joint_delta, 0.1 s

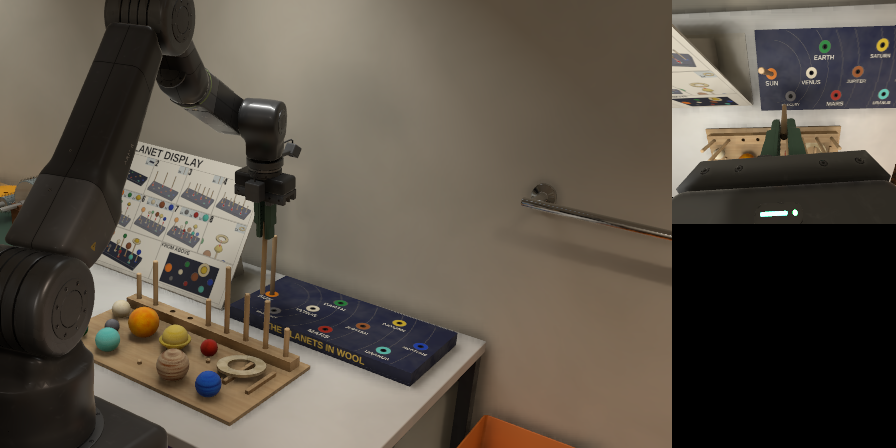R joints -15 52 63 -1 60 14, 687 99 200, 8 0 -100, 3 -100 0, 9. Torso joints 534. Base. Camera -483 -713 731, 82 46 -34, 51 -86 7

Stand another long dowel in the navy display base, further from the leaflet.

R539545411501538486491 B500500500
